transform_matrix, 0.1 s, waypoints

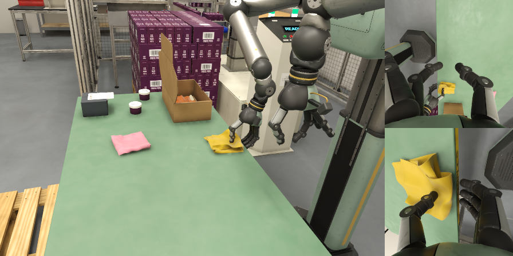R 427 -63 9, 33 1 -94, -94 0 -33, 44, tips 0 -32 145, 23 30 147, 0 30 147, -23 29 147. L 474 296 240, -1 1 -100, 100 1 -1, 24, tips 0 22 145, 23 -103 129, 0 -20 147, -23 -102 129. Base. Camera 874 817 587, -24 -84 -48, -97 25 4
right matrix: 0.000 -0.944 0.330 0.427 -1.000 0.004 0.011 -0.063 -0.011 -0.330 -0.944 0.009; gripper: 0.044; thumb: 0.000 -0.032 0.145; index: 0.023 0.030 0.147; middle: 0.000 0.030 0.147; ring: -0.023 0.029 0.147
left matrix: -0.012 1.000 -0.007 0.474 1.000 0.012 0.007 0.296 0.008 -0.007 -1.000 0.240; gripper: 0.024; thumb: 0.000 0.022 0.145; index: 0.023 -0.103 0.129; middle: 0.000 -0.020 0.147; ring: -0.023 -0.102 0.129
base: 0.000 0.000 0.000

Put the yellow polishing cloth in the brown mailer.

right matrix: 0.002 -0.924 0.381 0.423 -1.000 0.005 0.016 -0.064 -0.016 -0.381 -0.924 0.007; gripper: 0.026; thumb: 0.000 -0.021 0.145; index: 0.023 0.020 0.147; middle: 0.000 0.020 0.147; ring: -0.023 0.018 0.147
left matrix: -0.012 1.000 -0.007 0.474 1.000 0.012 0.008 0.296 0.009 -0.007 -1.000 0.240; gripper: 0.025; ring: -0.023 -0.103 0.129
base: 0.001 0.000 0.000
